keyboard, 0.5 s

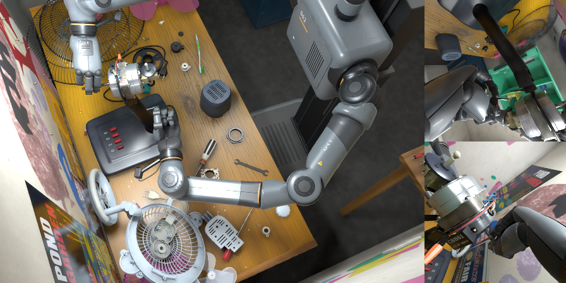R -281 986 555, -18 94 -29, 22 -24 -94, 1, tips 17 36 123, 24 54 124, 6 53 124, -14 43 56. L -116 1051 534, -26 -59 76, -13 -76 -64, 0, tips 17 -39 107, 24 -50 109, 6 -45 65, -13 -42 58. Base. Camera 1384, 3 93 38, 100 -4 0

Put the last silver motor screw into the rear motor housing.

R> x1 L> a6 r7 w9 e1 l1
